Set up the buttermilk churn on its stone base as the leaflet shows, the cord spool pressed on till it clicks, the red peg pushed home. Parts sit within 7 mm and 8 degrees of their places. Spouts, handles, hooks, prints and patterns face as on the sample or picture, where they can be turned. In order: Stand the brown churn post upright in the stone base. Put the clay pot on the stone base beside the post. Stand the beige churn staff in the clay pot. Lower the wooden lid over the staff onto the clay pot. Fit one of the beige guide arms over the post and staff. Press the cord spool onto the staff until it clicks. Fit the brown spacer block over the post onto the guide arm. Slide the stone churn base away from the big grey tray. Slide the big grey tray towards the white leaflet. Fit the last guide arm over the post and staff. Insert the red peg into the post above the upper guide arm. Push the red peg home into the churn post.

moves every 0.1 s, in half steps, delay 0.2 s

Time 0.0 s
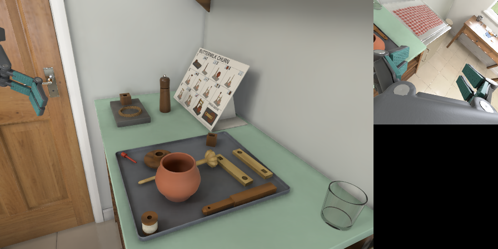C527 R421546346557560445438488423112e345472272

hold
B501500503
B503500512
B505500525
R503502504 B508500538
R503500506 B511500549
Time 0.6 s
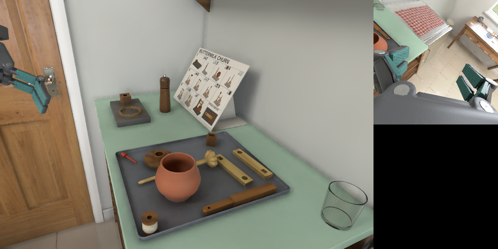C527 R422545350559560446440488421112e347472274

R501500506 B513501558
R501500504 B514501565
B516501571
B517501575
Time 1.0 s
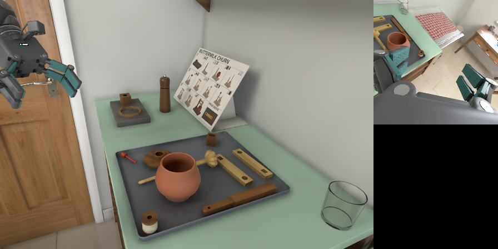C527 R429546375566561456452488413112e365472287

B517501578
B517501578
B517501575
B516501571
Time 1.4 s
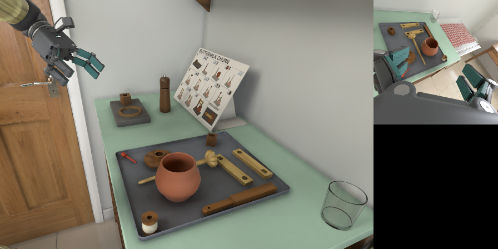C527 R433546414574561472473488404112e389472313

B514501564
B513501556
B511501546
B508501536
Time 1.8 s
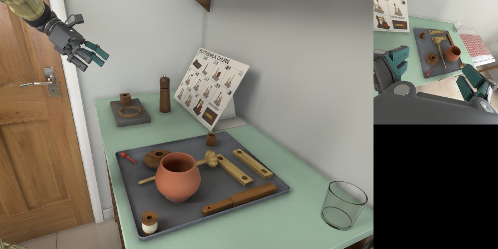C527 R428546448579561487493488401112e406472342

R500500498 B505500524
R499498496 B502500511
R499498494
hold
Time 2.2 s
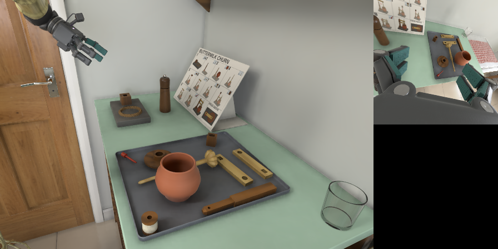C527 R423546464579560495503488401112e413472358

hold
hold
hold
hold
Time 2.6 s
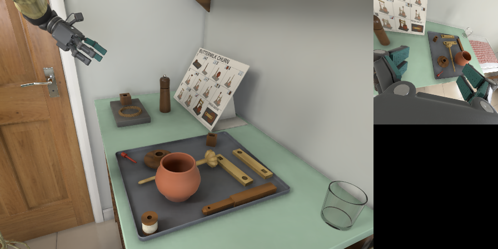C527 R423546464580560495503488401112e413472358

R511492490501494504460
R526486482499486508460
R538486470492472511460
R547492461484460513460
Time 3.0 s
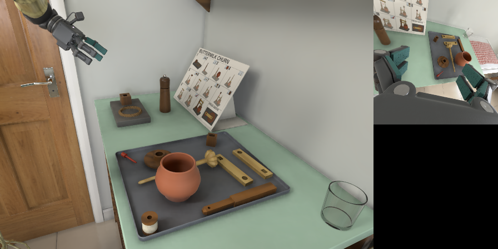C527 R425544463579562497506488401106e414473356

R552498458477452511466
R556502455475448510500
R557508451475446506500
R561514449472444504500
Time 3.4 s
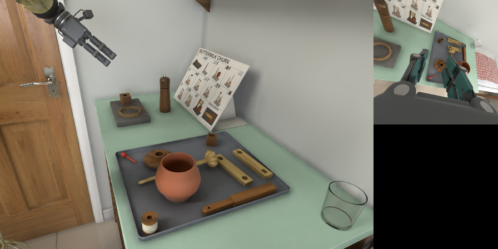C527 R435543454571569511537477410037e423483336

R565518446470442500500
R568522443469442496500e536608404
R572528441466442491500e546630416
R577532436461442485500e546640429
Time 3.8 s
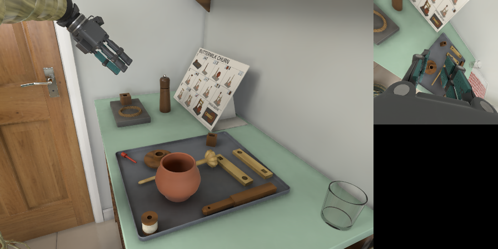C527 R449546443562574525569462439037e432501313

R579538436459446482500e527620435
R578538438459448480500e507594440
R574536439459450480500
R574540439459450480500
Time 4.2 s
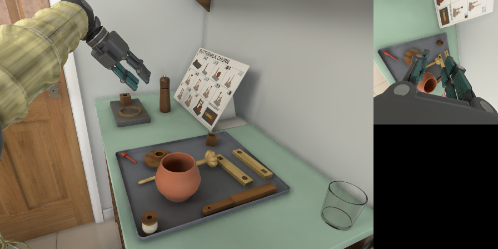C527 R464553430559575529581445479037e440529296

R576544440461450482500
R576546442461450482500
R577546444461450482500
R575548445463452481500
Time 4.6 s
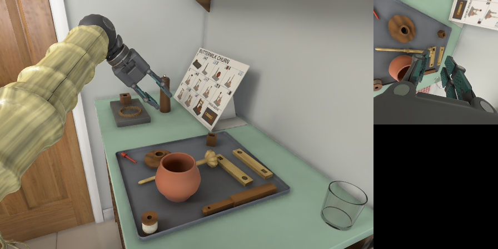C527 R483563415559576528569434532037e439547284

R575550446463454481500
R575552448463454481500
R576554450463454481500
R576554452465454481500
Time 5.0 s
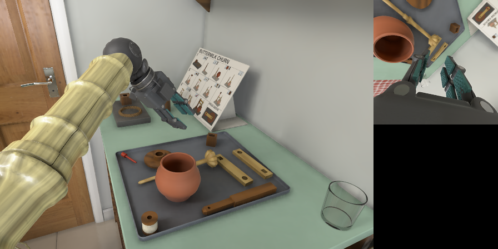C527 R498572405559575528545440566037e437562276

R574558453465454481500
R574560457465456483500
R575562461465458483500
R573564463467460483500
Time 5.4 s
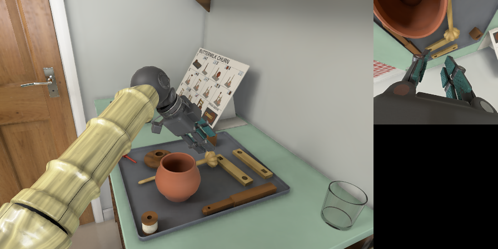C527 R517587393559575529507460591037e434574271

R572566467469460484500
R569564472472464486500
R560558481474470488500
R549550489480474489500
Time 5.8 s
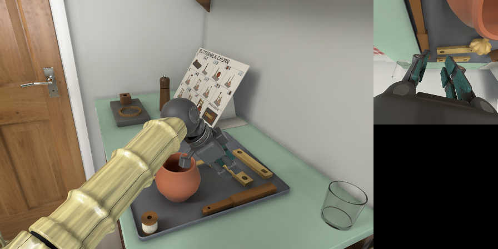C527 R533601385559575529475483595037e432578270

R532532495487482492500
R518518499491490495500
R505504505495496497500
R497498507
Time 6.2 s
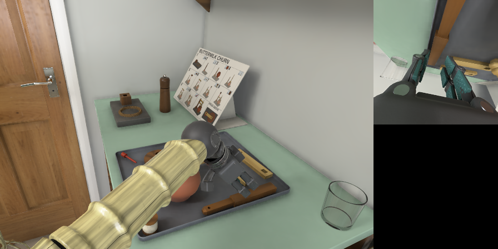C527 R543611381559576528460497592037e434576271

hold
hold
hold
hold
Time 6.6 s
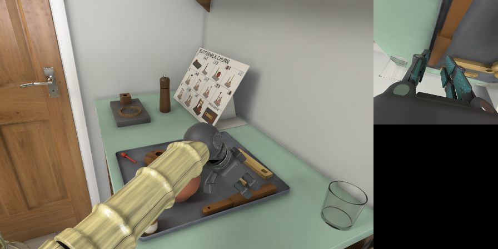C527 R544612381559575528458499591037e434575272

hold
hold
hold
hold
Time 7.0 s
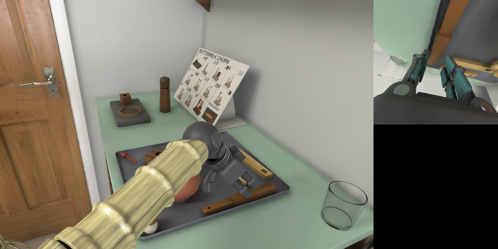C527 R544612381560575528458499591037e434575272

R498502502
R498504502
hold
hold
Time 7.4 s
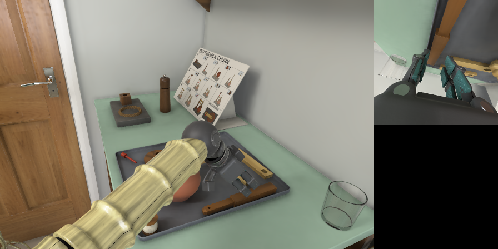C527 R543611382560575528458499591037e434575272

hold
R510508499500500498500
R520516499
R520524501502500498500
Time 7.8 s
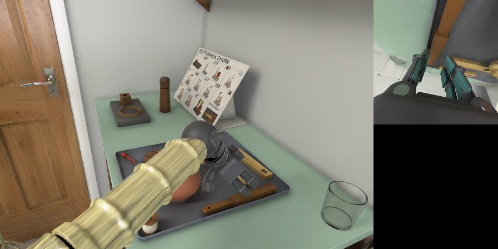C527 R543612382560575528458500591037e434575272

R515528504
R507522507
R501514510
R496506513
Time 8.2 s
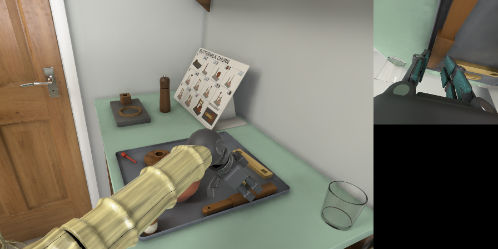C527 R547617383561574528458500591037e435573274

R492504513
R492508513
R495508509
R497508507
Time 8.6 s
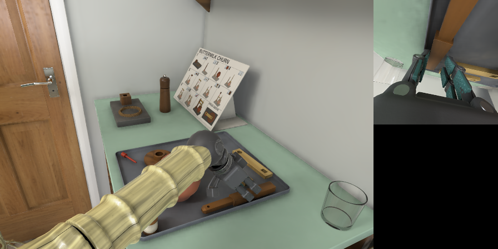C527 R547618385561574528458500591037e437571275

R497508505
hold
hold
R498500500500500500463
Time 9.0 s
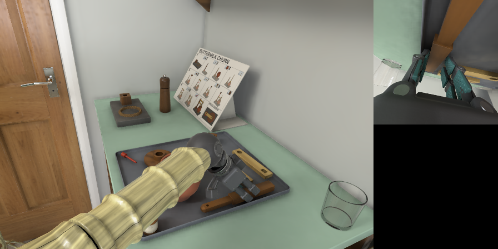C527 R547620386561574528458499591037e437571276

hold
hold
hold
R496498503
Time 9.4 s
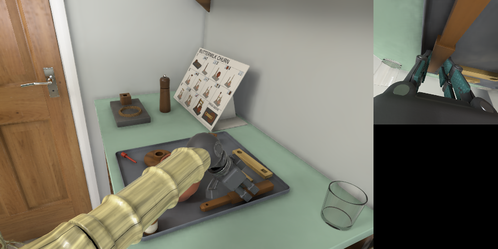C527 R547620386561574528458500591028e437571275

R496484503
R498468502
R498452502
R496448501
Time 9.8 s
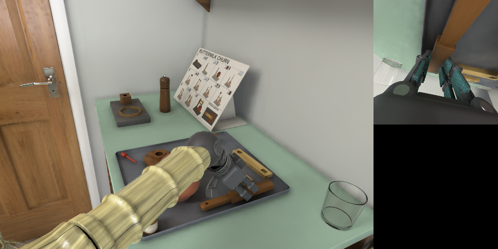C527 R547618386561574529458499591028e437571275

R496456503
R496470503
R498486502
R498496502
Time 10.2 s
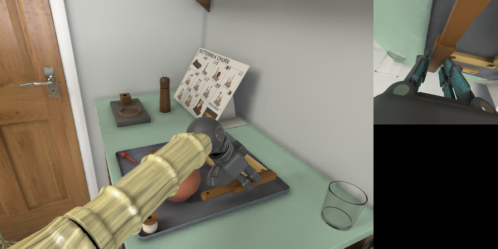C527 R547609386561574529458499591028e437570275

hold
hold
hold
R505486509502504502500
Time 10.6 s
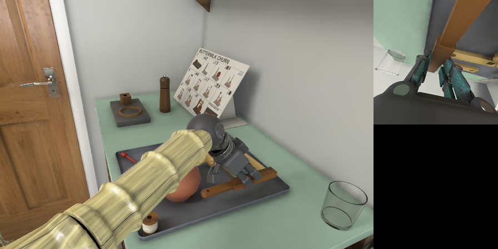C527 R547608386561574528458499591028e437569275

R515470520507510503500
R520448540515518506500
R518434556522526509500
R506424570526532510500
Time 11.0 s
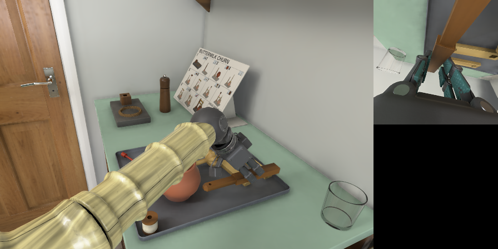C527 R549604389561574528463495593028e438566278

R487426579530536510500e521450545
R468432586532538509500e518462542
R456442587532538511500
R448450587532538511500
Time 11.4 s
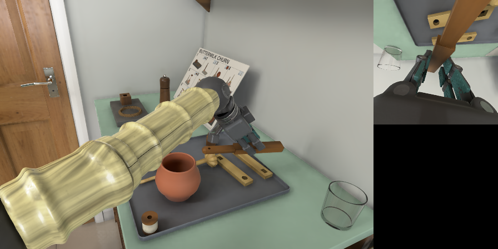C527 R550589403562573528488473596028e444551288

R442458583532536513500
R437466580532534511500
R434472576530534512500
R434480574530534512500
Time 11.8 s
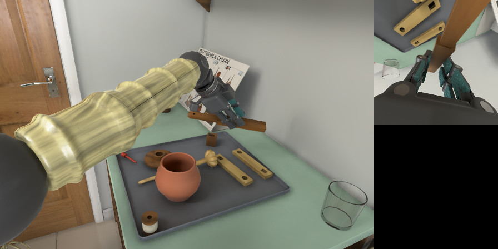C527 R538578422563572529516452586028e446541298

R436484570532534513500
R435486566532532513500
R431488567530532512500e509474545
R424484574528530510500e510472551
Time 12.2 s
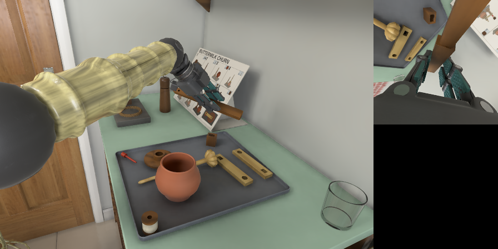C527 R524573437565571528538438569028e448534307

R417484579528530510500e508468555
R415486579528530510500e505464558
R418490575528530510500e505468560
R421492570528530512500e505472564
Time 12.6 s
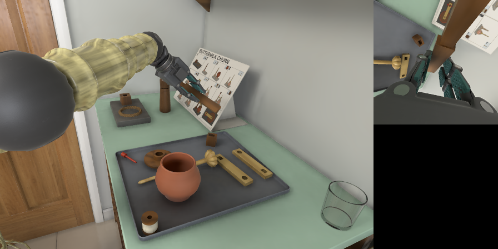C527 R507571454565570529559429539028e450527317

R423496568528530512500
R420496572528528510500
R416496575528528510500
R418498573528528510500
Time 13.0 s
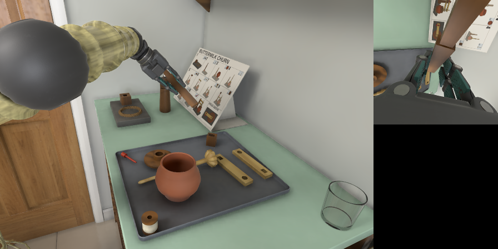C527 R492569467566570529569429514028e451521331

R421500570528528510500
R422502572528528510500e496482583
R420504572528528510500e494486586
R420504572528526510500e491486588
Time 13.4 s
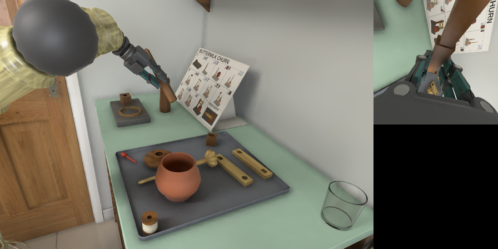C527 R472569485567569529574436480028e450514348

R420504572528526510500e487486591
R422506572528528510500e484488595
R422508574527526508500e482492598
R422510576527526508500e480496598
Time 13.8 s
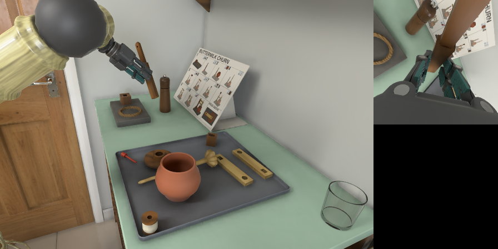C527 R457570499567568529573447456028e448511367

R424510576528526510500
R426514576528526510500
R429514577530528510500
R431518579530528510500
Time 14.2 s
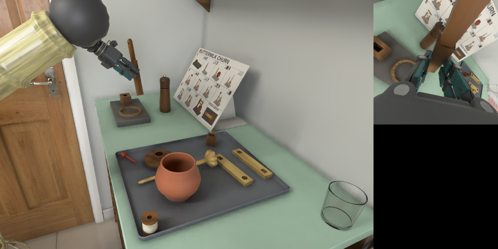C527 R438572517568567529563466431028e443509388

R433520581528526510500
R444522573525524508500
R455520565523520507500e474526573
R469516549519514505500
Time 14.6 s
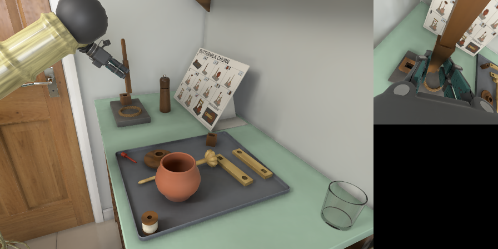C527 R425576532569566529551484415028e436511409

R481514533513510504500
R489508520508506503500
R494504513506504501500
hold
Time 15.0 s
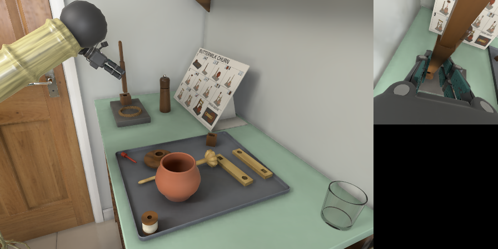C527 R418580544570566529540499408028e432516422

hold
hold
hold
hold
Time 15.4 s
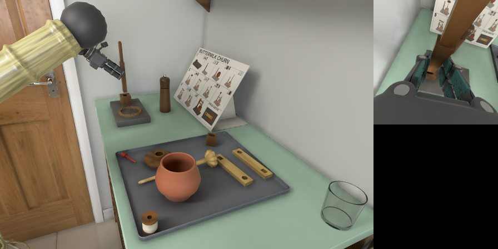C527 R417581545570565530539501408028e431517423

hold
hold
hold
R500498498
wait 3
R498510502498502500500
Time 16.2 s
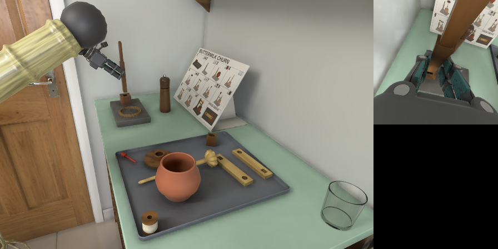C527 R417581545570565530539501408028e431517423

R499522504
R501526506
R500522502500500502500
R500518498
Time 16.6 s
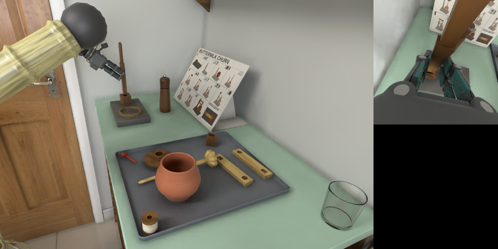C527 R417583545570566528538500407028e431518425

R500518498
R500526500
R500534500
R500536500
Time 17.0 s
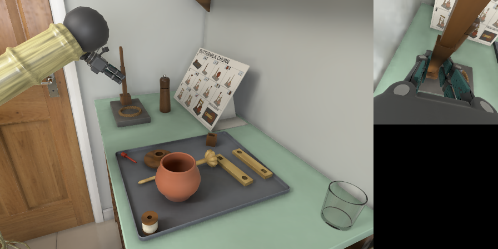C527 R417587545569566529538501407028e432520425

R500532500
R498524498
R498516498
hold
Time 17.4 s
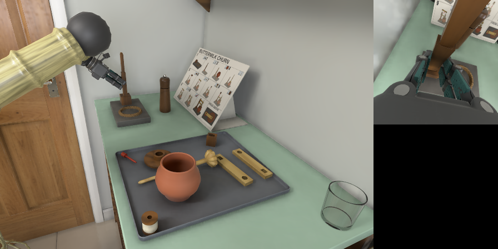C527 R417595545569566529538501407028e432523427

hold
R500500500
hold
hold
R500500500500500500523
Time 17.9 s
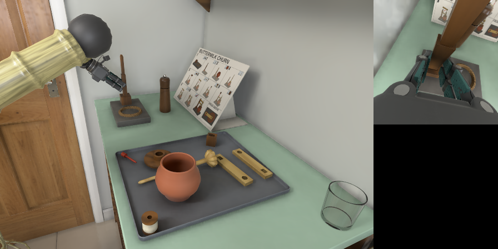C527 R417597545569566529538500407028e432524428

hold
hold
hold
R496498499
R483492492
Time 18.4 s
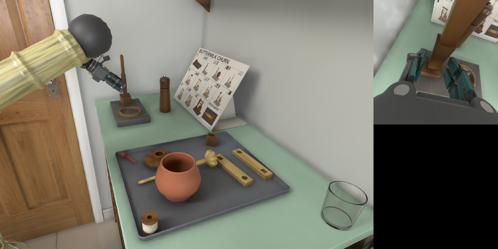C527 R417597545569566529538501407051e432524428

R467484485500500500486
R453476472
R447472459498502498500
R463472431
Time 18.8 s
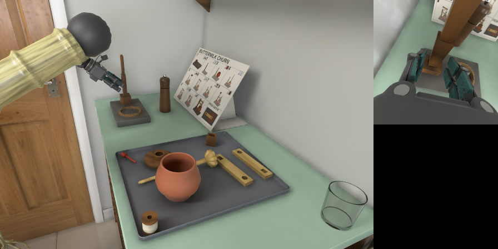C527 R414595544569566529538501407048e432523427

R484476405496504501500
R506478392496504501500e534478426
R518480390494504499500
R527482393494506501500
